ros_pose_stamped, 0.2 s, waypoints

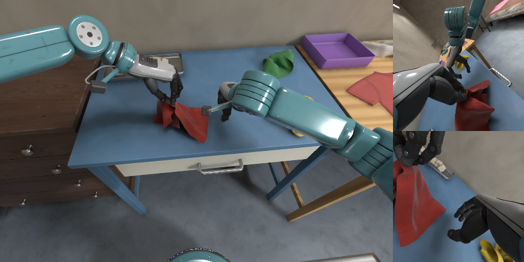R 540 -124 846, 10 4 -99, 99 -8 9, 33, tips 15 23 124, 21 71 125, 4 71 125. L 543 25 907, 1 -20 -98, -6 98 -20, 0, tips 15 -37 125, 21 -49 125, 4 -50 125. Base. Head -6 54. Camera 178 -7 1263, 58 -6 -81, -10 -99 0
right_pose: {position: {x: 0.5401, y: -0.1244, z: 0.8459}, orientation: {x: 0.733, y: 0.678, z: 0.048, w: 0.020}}
right_gripper: {position: 0.0334}
right_thumb: {thumb_x: 0.0153, thumb_y: 0.0227, thumb_z: 0.1241}
right_index: {index_x: 0.0213, index_y: 0.0709, index_z: 0.1254}
right_middle: {middle_x: 0.0042, middle_y: 0.0714, middle_z: 0.1251}
left_pose: {position: {x: 0.5428, y: 0.0247, z: 0.9074}, orientation: {x: -0.031, y: 0.994, z: -0.102, w: 0.002}}
left_gripper: {position: 0.0000}
left_thumb: {thumb_x: 0.0147, thumb_y: -0.0371, thumb_z: 0.1250}
left_index: {index_x: 0.0211, index_y: -0.0495, index_z: 0.1252}
left_middle: {middle_x: 0.0044, middle_y: -0.0502, middle_z: 0.1250}
base: {forward: 0.0000, left: 0.0000, turn_left: 0.000}
head: {pan: -0.100, tilt: 0.948}

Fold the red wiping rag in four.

right_pose: {position: {x: 0.5434, y: -0.1089, z: 0.8368}, orientation: {x: 0.748, y: 0.662, z: 0.039, w: 0.017}}
right_gripper: {position: 0.0337}
right_thumb: {thumb_x: 0.0154, thumb_y: 0.0224, thumb_z: 0.1241}
right_index: {index_x: 0.0213, index_y: 0.0709, index_z: 0.1253}
right_middle: {middle_x: 0.0042, middle_y: 0.0715, middle_z: 0.1250}
left_pose: {position: {x: 0.5430, y: 0.0244, z: 0.9075}, orientation: {x: -0.031, y: 0.993, z: -0.111, w: 0.005}}
left_thumb: {thumb_x: 0.0165, thumb_y: -0.0535, thumb_z: 0.1194}
left_index: {index_x: 0.0200, index_y: -0.0397, index_z: 0.1210}
left_middle: {middle_x: 0.0040, middle_y: -0.0466, middle_z: 0.1233}
base: {forward: 0.0001, left: -0.0001, turn_left: 0.000}
